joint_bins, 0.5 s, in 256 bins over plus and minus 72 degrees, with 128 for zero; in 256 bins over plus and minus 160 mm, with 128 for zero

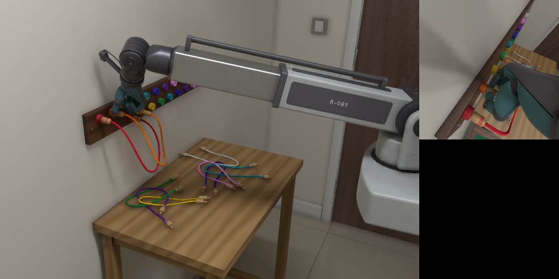R joints -19 100 250 -24 -85 116, 828 195 315, 40 33 -85, 7 -94 -33, 0, tips 15 38 104, 19 60 103, 7 33 70, -8 29 64, -17 31 56. Torso joints 703. Base. Camera 111 1177 784, 36 -84 -42, -92 -40 1

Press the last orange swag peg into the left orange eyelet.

128 128 121 128 128 128 1 128 128 130 127 129 130 128 128 128 128 128 128 128 128 128 128 128 128 128
